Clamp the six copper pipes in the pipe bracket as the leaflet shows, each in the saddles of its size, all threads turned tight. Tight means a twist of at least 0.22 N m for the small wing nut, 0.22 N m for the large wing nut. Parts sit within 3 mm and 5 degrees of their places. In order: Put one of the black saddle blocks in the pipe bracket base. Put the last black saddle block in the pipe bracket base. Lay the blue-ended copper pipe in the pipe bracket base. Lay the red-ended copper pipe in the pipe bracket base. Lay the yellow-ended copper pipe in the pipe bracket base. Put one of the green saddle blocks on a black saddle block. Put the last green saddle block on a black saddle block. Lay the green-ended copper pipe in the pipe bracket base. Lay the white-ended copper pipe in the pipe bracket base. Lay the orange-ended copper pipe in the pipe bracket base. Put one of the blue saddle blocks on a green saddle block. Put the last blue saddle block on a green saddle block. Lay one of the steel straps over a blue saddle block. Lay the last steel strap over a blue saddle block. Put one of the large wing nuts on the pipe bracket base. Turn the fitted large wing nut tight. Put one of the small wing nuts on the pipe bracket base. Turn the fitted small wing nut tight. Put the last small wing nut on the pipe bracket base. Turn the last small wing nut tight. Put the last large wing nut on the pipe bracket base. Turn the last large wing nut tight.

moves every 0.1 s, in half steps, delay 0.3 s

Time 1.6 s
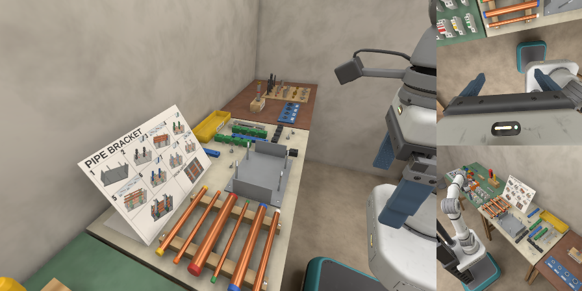C533 R554552298501600500551500586110e637486339

hold
B504500495
B514500483
B526499465
R493502506 B535499448
R496500505 B539499440
R500500500 B535499439
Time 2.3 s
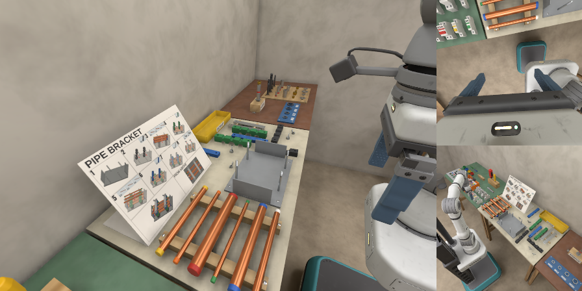C533 R551552301500600500552500585110e636486340

B526499447
B512499462
hold
hold
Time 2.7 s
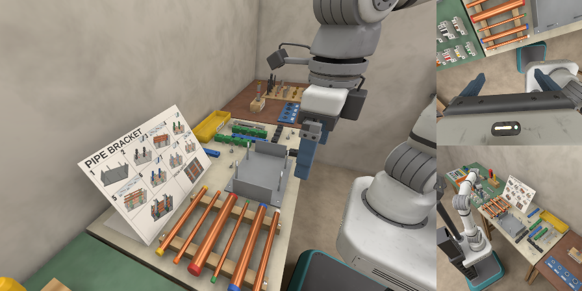C533 R535552322501600500561500579110e624486351

R503498497
hold
hold
hold
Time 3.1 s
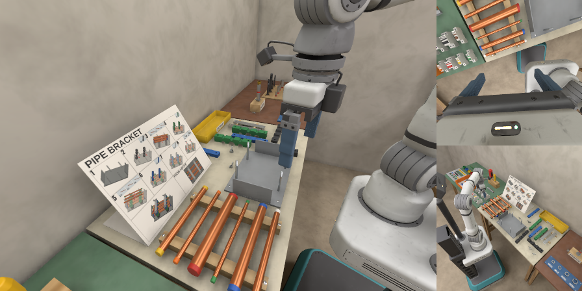C533 R533552326501600500564500577110e622486353

hold
R507500520500498500497 B500500500
R514500545500496500491
R524500574500494500500
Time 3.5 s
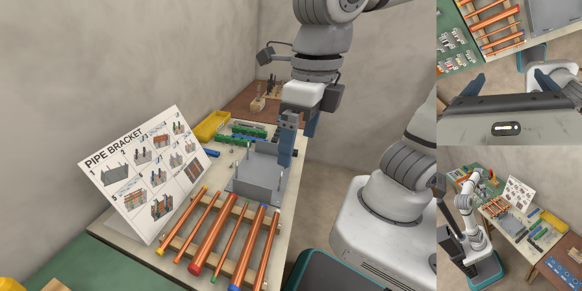C533 R533552326501600500565500576110e622486353

R530500595500494500486
R534500607500492500500
R536498612502492501494
R537500615502492501500
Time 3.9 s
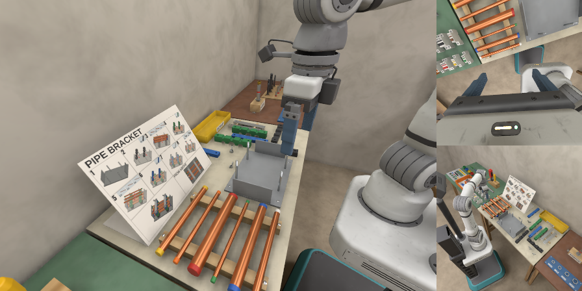C533 R536552334501600500563500578101e626486354

R537500617503492499494
R537500617503490499500
R537500617503490499494
R537500617502490501500
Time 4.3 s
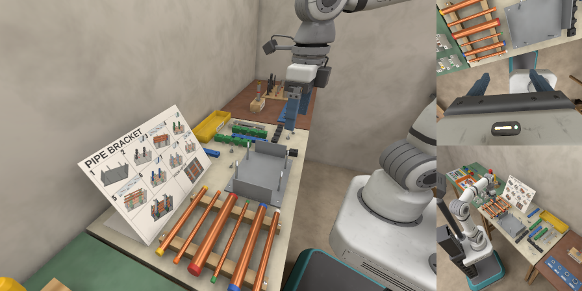C533 R543552358500600499558501581085e635486354

R538500617503492499493
R538500617503492499500
R537500617503492499494
R535500616500490500500
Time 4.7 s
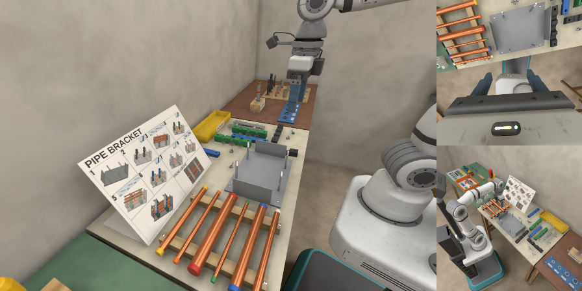C533 R550552382500600499552501585073e638487351

R537498617501490498494
R536500618503490499500
R536500618503492499494
R537502617503492499500
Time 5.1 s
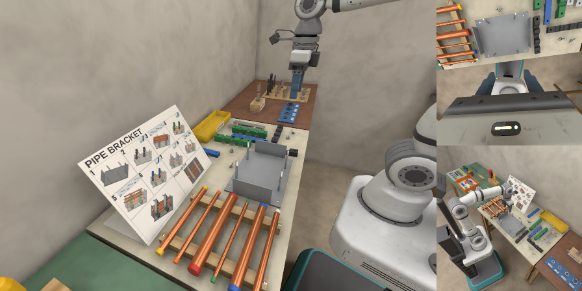C533 R558552404500600499547501588059e634486350

R535508616503492499496
R532534606503492499500
R526562589500492500500
R518592557
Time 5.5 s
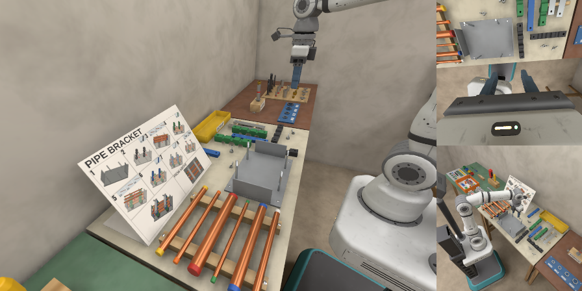C533 R565552427500600500542500591047e626486355

R508610529
R501620509503500499500
R499620502
R499620502
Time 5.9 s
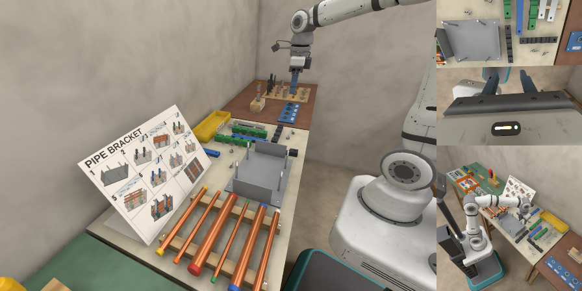C533 R570566442500600499538501593047e620487365

R500620500
R500620500
R500618500
R499612502
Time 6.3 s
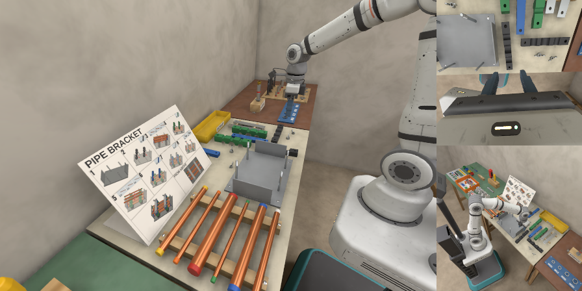C533 R570590443500600500538500593047e616488372

R500604500
R500578500
R500550500
R500522500
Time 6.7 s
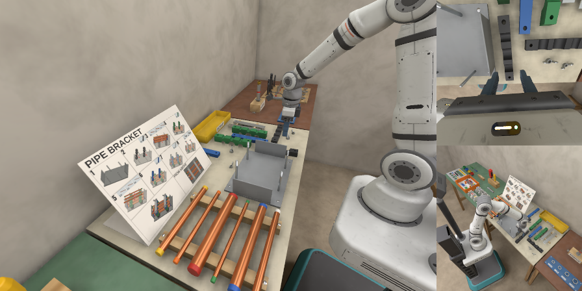C533 R570613443500600500538500592047e609492383

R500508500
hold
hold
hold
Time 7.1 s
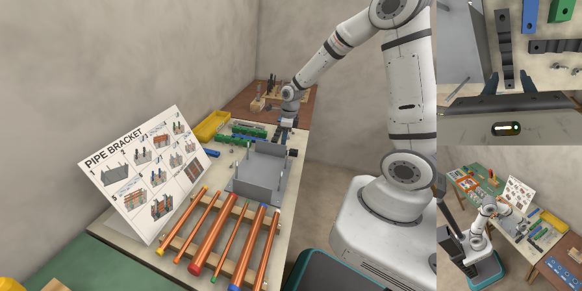C533 R570623443500600500538500592047e605495390

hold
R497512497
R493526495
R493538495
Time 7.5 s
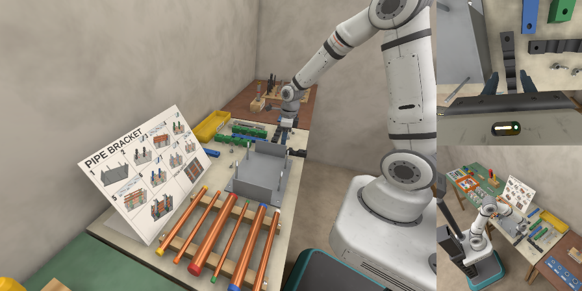C533 R570623443500600500538500592047e605495390

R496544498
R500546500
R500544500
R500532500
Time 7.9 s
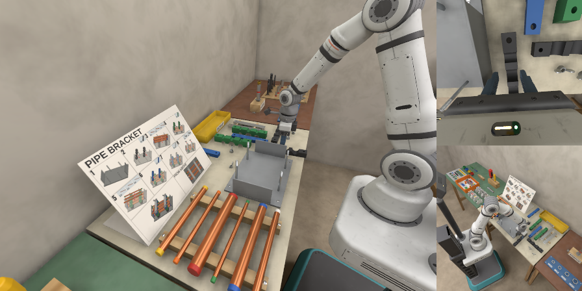C533 R569628442500600500538500592047e602497392

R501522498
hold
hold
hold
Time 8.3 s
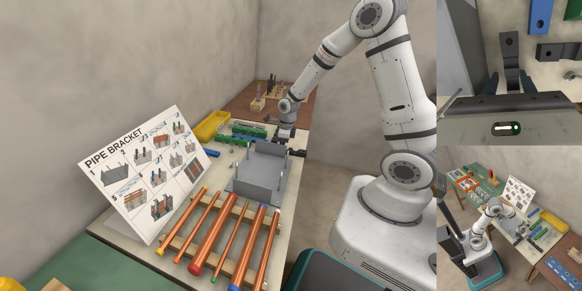C533 R569636442500600500538500592047e599500397

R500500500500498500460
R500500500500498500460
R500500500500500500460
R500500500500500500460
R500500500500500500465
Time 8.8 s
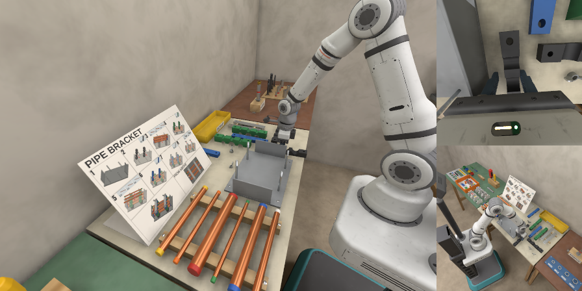C533 R569637442500600500537500593047e598501398

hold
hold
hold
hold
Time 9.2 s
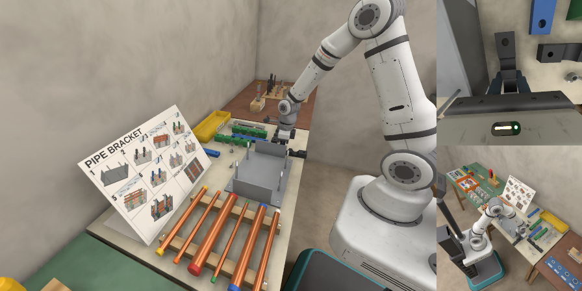C533 R569637442500600500537500593030e598501398

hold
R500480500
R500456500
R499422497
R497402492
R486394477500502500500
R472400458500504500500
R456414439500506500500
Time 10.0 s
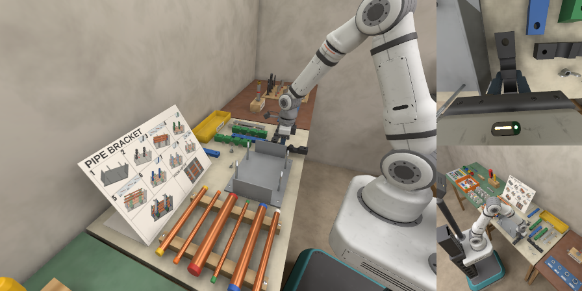C533 R569629442500600500538500593030e602498393

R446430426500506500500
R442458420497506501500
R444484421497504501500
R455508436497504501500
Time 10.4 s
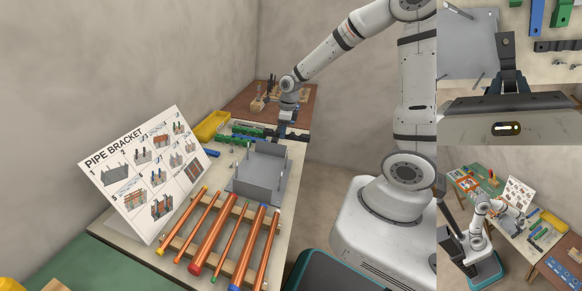C533 R564609435500600501540499592030e608491378

R469516459
R485516479
R493510491
R497506497
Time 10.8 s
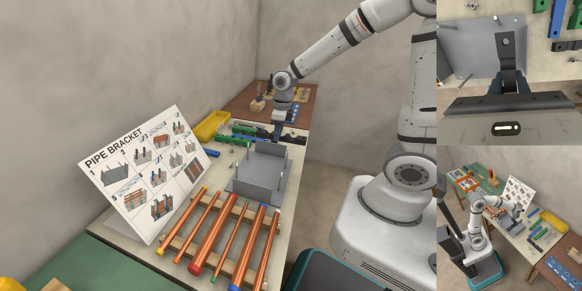C533 R553604420500600500543500590030e609489371

hold
hold
hold
hold
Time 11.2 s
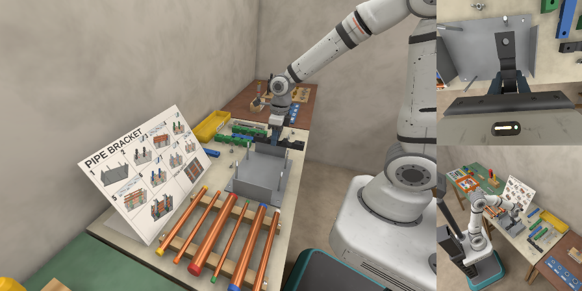C533 R551607417500600500543500590030e607489371

R491504505
R481508509500502500500
R472512515
R472512515
R475512514
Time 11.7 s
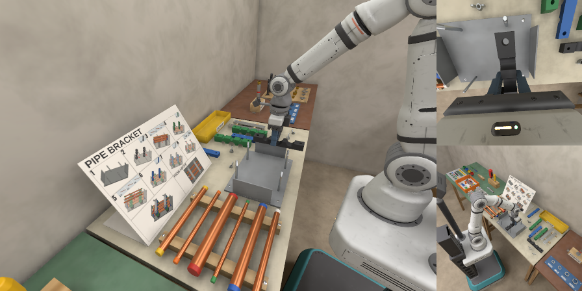C533 R551607418500600500543500590030e607490371

R475510514
R481506509
R489504506
R497506501
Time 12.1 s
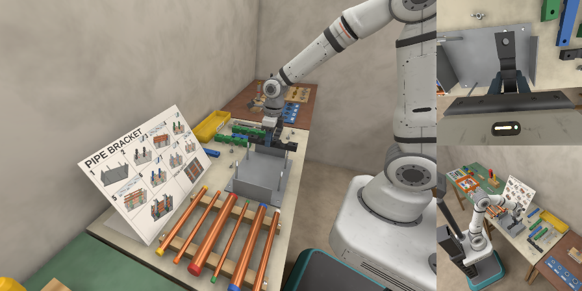C533 R545610420500600500544500590030e602492375

R500510500
R500518500
R500524500
R500540500
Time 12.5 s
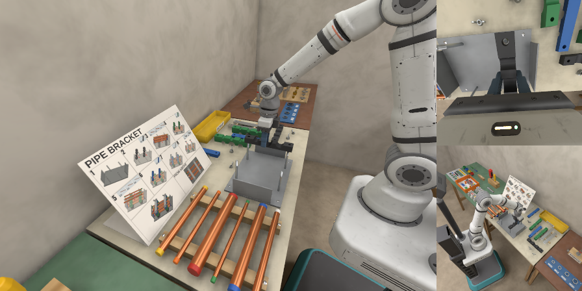C533 R543611422500600500544500590030e599493377

R500554500
R500564500
R500564500
R500558500
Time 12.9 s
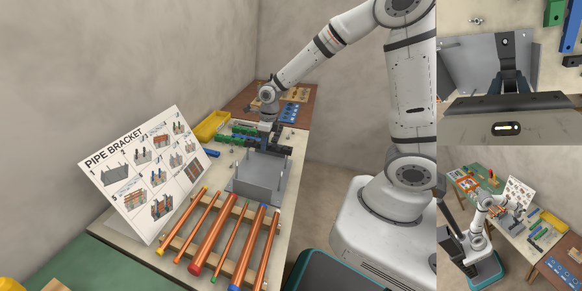C533 R543615422500600500544500590030e597494379

R500550500
R500538500
R500524500
R500510500
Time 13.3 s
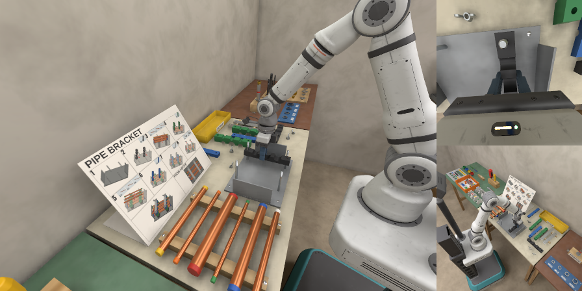C533 R543629422500600500544500590030e590498385

hold
hold
R500500500500500500512
hold
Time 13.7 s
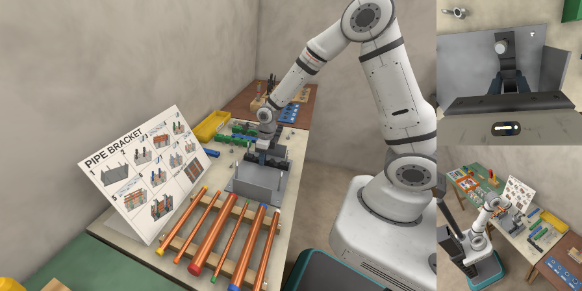C533 R543635422500600500544500590030e586501387

hold
hold
hold
hold
hold
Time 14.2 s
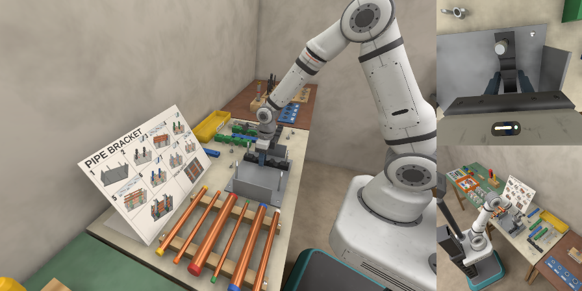C533 R543635422500600500544500590042e586501387

hold
R500478500
R500454500
R502422501
R505406504500506500500
R518414531500526500500
R534438559500550500503
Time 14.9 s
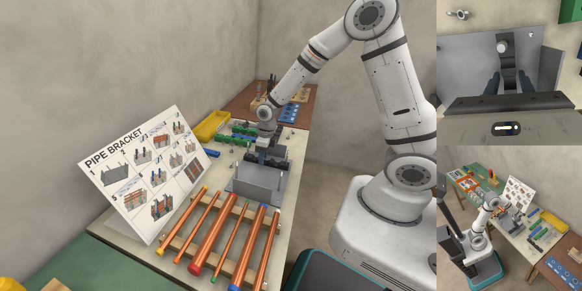C533 R542631422500600500544500590042e589499385

R547468586500568500500
R552488595500574500500
R553498597500576500500
R553502597500576500500
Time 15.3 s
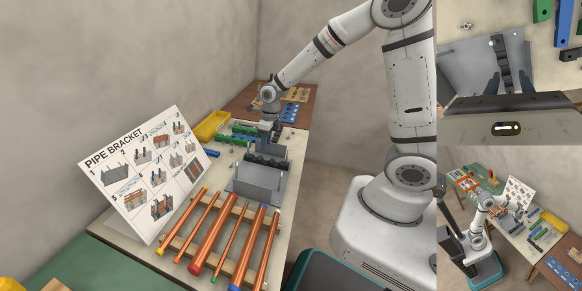C533 R546615427500600500558500581042e598494381

R554502596501578498500
R554506596501576498500
R554520596500576500500
R551536592502574501500
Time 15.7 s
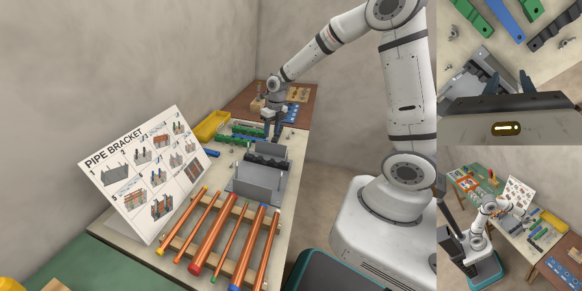C533 R556613446500600499591501541045e601496389

R545554581502570501500
R537562567503560499500
R526554547500544500500
R516538530500528500500
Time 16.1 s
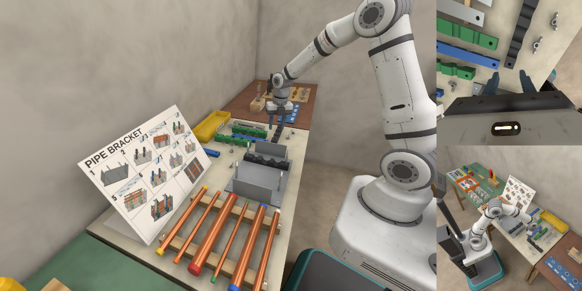C533 R567617465500600499599500490045e602501401

R507518514
R503506503503504499500
hold
hold
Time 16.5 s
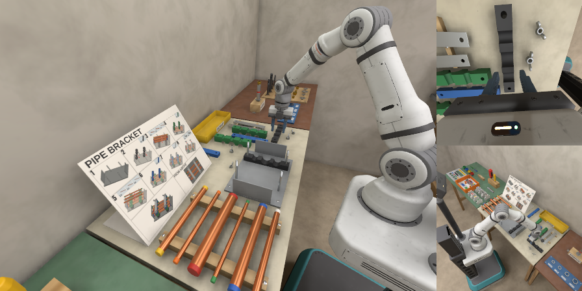C533 R572627475500600499591500460045e602508411

R500500500
R497506501
R494518500500498500500
R494528500
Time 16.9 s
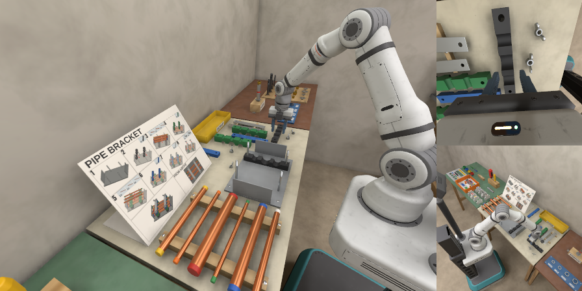C533 R573628476500600500590500456045e602508412

R496536498
R500532500
R500526500
R499514502
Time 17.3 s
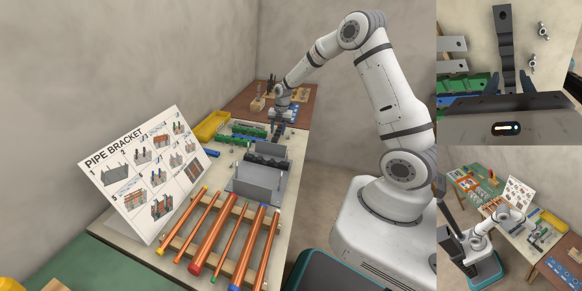C533 R572631476500600500590500457045e601510413

R500506500
hold
R501498498500500500460
R500500500500500500460
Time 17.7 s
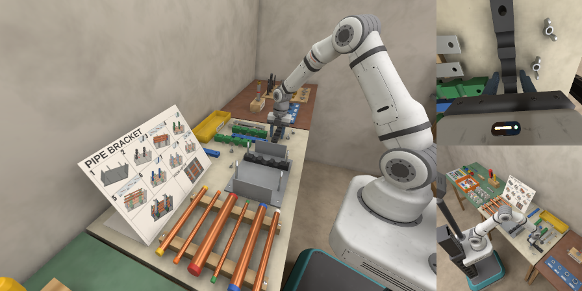C533 R572637477500600500590500457045e599512416

R500500500500500500460
R500500500500500500460
hold
hold
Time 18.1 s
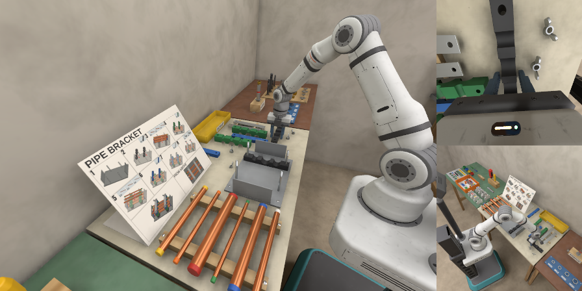C533 R572637476500600500590500457036e599512416

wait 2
R500480500
R500456500
R500424500
R501402498
